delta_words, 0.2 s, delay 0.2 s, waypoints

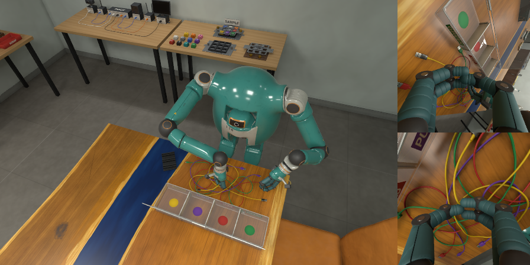R 64 1220 699, 1 100 1, -39 0 92, 0, tips 0 -8 130, 12 3 131, -12 3 130. L 261 1117 603, -62 74 -27, -68 -67 -29, 0, tips 0 2 124, 12 0 127, -12 0 126. Base. Camera 2017, -3 75 66, 100 4 0

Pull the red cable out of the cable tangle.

R right 12 up 3 near 5 ccw 1t500508494i500495497m500496498 L right 0 tipaway 0t500507503i500495503m500495503 B500500500
